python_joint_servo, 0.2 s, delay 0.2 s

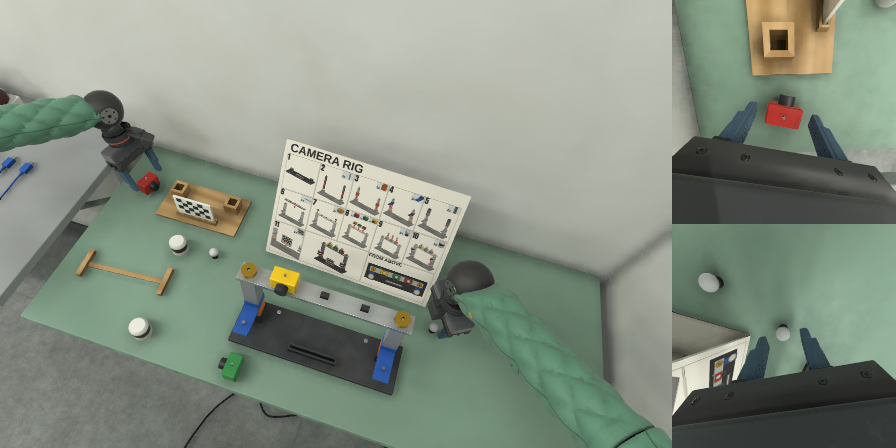R joints 93 68 -118 104 -96 66 -82, 697 -503 53, 1 0 -100, -88 -48 -1, 44. L joints 74 48 -90 81 96 -71 -73, 856 316 47, -6 -25 -97, -97 24 0, 72. Torso joints 727. Base. Camera 270 -313 978, 55 10 -83, 28 -96 8
right.servo_j([1.630, 1.192, -2.052, 1.810, -1.669, 1.149, -1.437])
right.gripper.move(0.044)
left.servo_j([1.295, 0.838, -1.577, 1.421, 1.678, -1.245, -1.282])
left.gripper.move(0.072)
torso.move(0.727)
base.move(0.000, 0.000, 0.000)

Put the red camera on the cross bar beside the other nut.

left.servo_j([1.265, 0.827, -1.576, 1.399, 1.665, -1.223, -1.296])
